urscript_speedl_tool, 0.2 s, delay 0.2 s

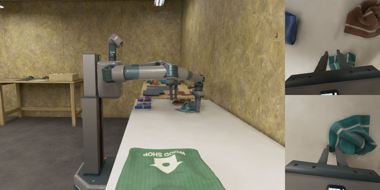R 447 391 1641, -1 100 5, -21 -6 98, 27. L 276 319 1785, 4 100 2, 87 -5 48, 37. Base. Camera 1206, 0 16 99, 100 0 0

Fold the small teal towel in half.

speedl(in_tool([0.001, 0.024, 0.001, 0.00, 0.00, 0.00]), a=5) # right
rq_move(236) # right
speedl(in_tool([-0.002, -0.001, -0.001, 0.00, 0.00, 0.00]), a=5) # left
rq_move(182) # left
set_base([0.000, 0.000, 0.00])
